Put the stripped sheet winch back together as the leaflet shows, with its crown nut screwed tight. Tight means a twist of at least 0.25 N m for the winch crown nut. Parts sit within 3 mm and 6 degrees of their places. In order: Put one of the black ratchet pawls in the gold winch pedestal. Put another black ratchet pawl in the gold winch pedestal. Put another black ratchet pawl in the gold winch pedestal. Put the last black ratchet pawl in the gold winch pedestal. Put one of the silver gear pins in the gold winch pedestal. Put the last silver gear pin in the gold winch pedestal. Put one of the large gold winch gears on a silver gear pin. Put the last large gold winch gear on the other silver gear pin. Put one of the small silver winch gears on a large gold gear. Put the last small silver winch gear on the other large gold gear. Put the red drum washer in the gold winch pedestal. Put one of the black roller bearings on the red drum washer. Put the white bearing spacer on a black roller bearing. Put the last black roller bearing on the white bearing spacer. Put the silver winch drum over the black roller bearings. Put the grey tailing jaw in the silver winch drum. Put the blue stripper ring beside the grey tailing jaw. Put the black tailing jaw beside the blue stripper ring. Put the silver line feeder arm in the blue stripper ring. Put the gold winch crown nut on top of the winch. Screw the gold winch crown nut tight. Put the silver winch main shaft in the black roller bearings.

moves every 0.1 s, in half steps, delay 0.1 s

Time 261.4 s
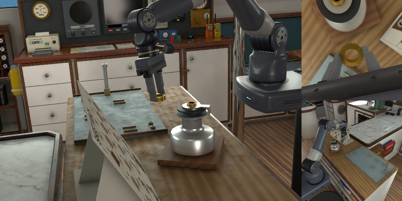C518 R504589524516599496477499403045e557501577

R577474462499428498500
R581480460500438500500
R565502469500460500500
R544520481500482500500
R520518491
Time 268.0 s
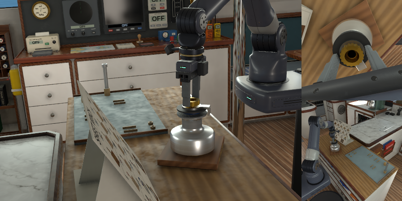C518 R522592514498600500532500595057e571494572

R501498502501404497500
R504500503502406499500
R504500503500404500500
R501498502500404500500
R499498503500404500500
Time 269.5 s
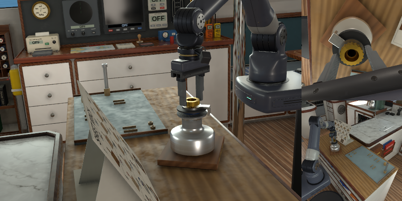C518 R522591514500600500436500423057e571494572

R502500504498404501500
R501498502500404500500
R501498502500404500500
R501498502500402500500
R501498502500404500500
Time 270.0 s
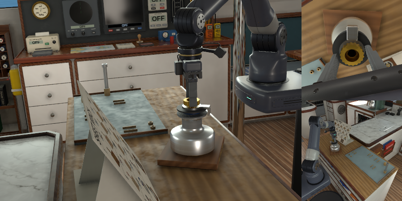C518 R522592514500600499523499403057e571494572

R501498502500426500460
R502498504500464500460
R502498504498490501460
R499500503500500500460
R499500503500502500490
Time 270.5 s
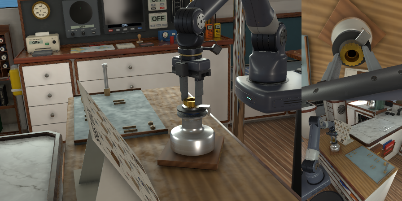C518 R523591514500600500562500422046e571494572

R499498503500502500490
R499500503500526500490
R499500503500570500500
R499500503500600500500
R500500504500610500500
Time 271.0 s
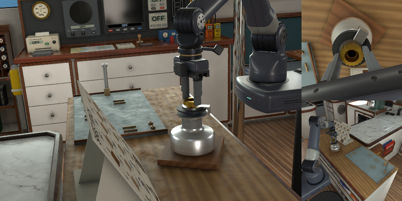C518 R523591513500600500521499402046e571494572

R500500504500610500500
R500500504500610500500
R500500504500612500500
R500500504500610500500
R500500504500612500500
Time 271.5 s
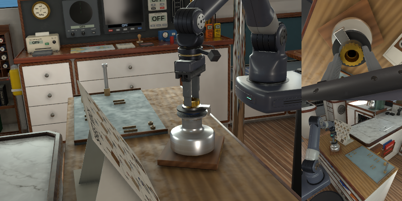C518 R523592513500600499434499425046e571494572

R500498504500610500500
R500498504500610500500
R500498504500610500500
R500498504500612500500
R500498504500612500500
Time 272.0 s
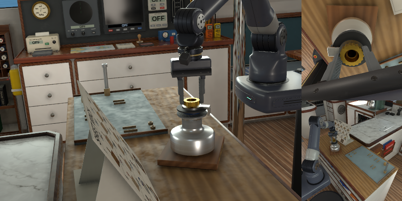C518 R522592513500600499402500518046e571494572

R500498504500612500500
R500498504500610500500
R500498504500608500500
R502498504500610500500
R502498504499610498500
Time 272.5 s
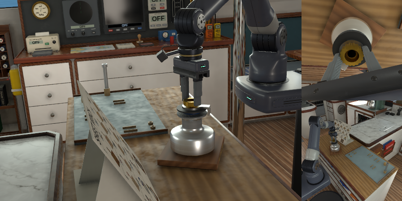C518 R522592513499600499467500594046e571494572

R502498504499610498500
R502498504500612500500
R502498504500610500500
R502498504500610500500
R502498504500610500500
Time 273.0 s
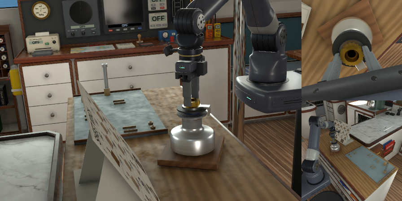C518 R522592514500600500565501576046e571494572

R502498504500608500500
R502498504500610500500
R502498504500608500500
R502498504500608500500
R499498503500584500500
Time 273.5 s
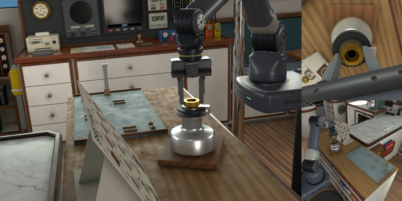C518 R522592514500600500598500482046e571494572

R499498503500540500500
hold
hold
R499498503500500500511
hold
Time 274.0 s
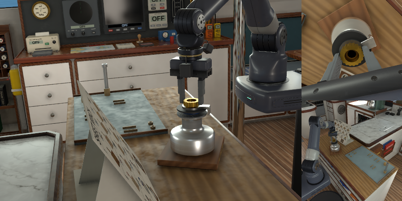C518 R522592514500600500589500455046e571494572

hold
hold
R503498501500492500500
R504498503500452500500
R502498504500412500500
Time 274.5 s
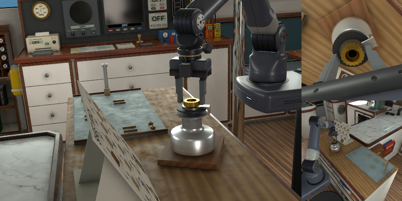C518 R522592514500600500592500462057e571494572

R501498502498396501500
R501498502498392501500
R501498502500390500500
R501500502500390500500
R501500502500390500500
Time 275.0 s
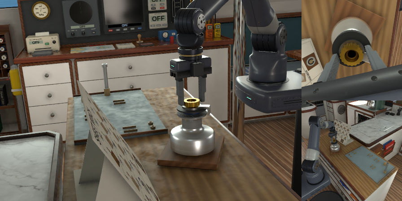C518 R522592514500600499582501557057e571494572

R502498504500392500500
R502498504500392500500
R501498502500392500500
R501498502500388500500
R501498502500390500500
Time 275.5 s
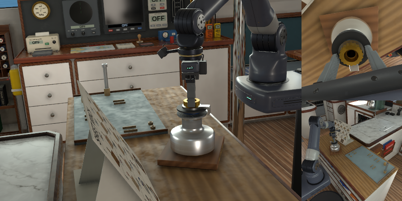C518 R522592514500600499492501600057e571494572

R501498502500390500500
R499498503500392500500
R500498504500390500500
R502498504500392500500
R503498501500392500500
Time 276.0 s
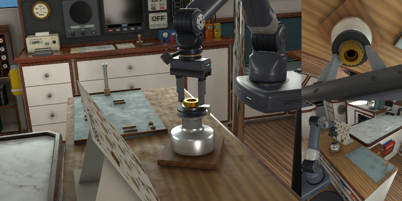C518 R522592514500600499406500534057e571494572

R501500502500390500500
R501500502500392500500
R501498502498392501500
R501498502498390501500
R502498504501390502500
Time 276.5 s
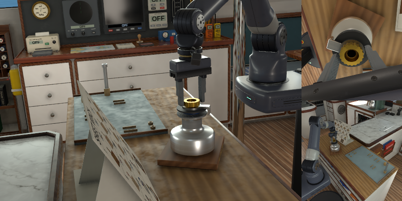C518 R522592514500600499423499436057e571494572

R501498502501390502500
R501498502500392500500
R500498504500392500500
R502498504500392500500
R501498502500390500500
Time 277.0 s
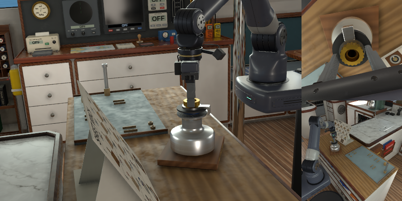C518 R522592514500600500507500400057e571494572

R501498502500398500460
R501498502500436500460
R501498502500480500460
R500498504500498500460
R500498504500508500490
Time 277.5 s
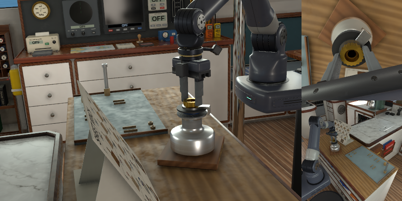C518 R523592514500600500562500421046e571494572

R500498504500548500490
R500498504498588501490
R500498504498608501500
R500498504500610500500
R500498504499610498500
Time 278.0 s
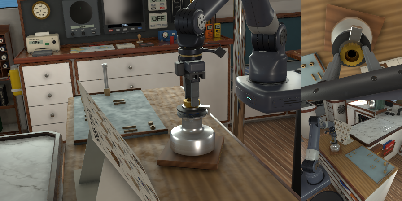C518 R523592513499600500502500400046e571494572

R500498504499612498500
R500498504500612500500
R500498504500612500500
R500498504500610500500
R500498504500610500500
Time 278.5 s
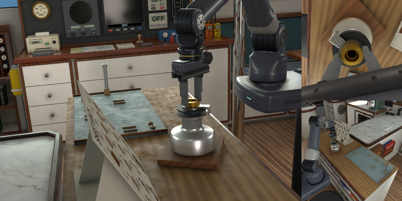C518 R522592513500600499414500449046e571494572

R500498504500610500500
R500498504500610500500
R500498504502612499500
R500498504502612499500
R500498504500612500500
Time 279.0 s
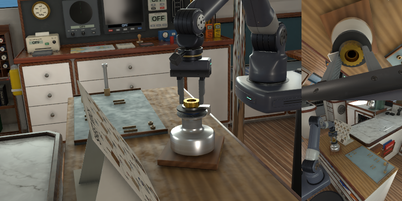C518 R522592513500600499417500556046e571494572

R500498504500614500500
R500498504500612500500
R500498504500612500500
R502498504500612500500
R502498504500612500500
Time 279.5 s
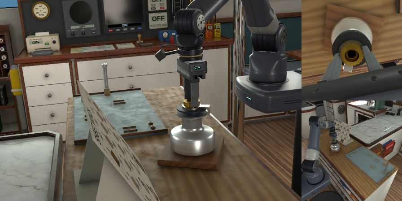C518 R522592513500600499497501600046e571494572

R502498504500610500500
R502498504500608500500
R502498504500610500500
R502498504500610500500
R502498504500610500500
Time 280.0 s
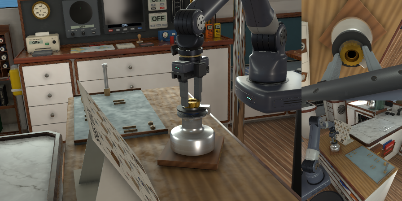C518 R522592514500600500591500542046e571494572

R500498504500608500500
R500498504500608500500
R500498504500602500500
R502498504500564500500
hold
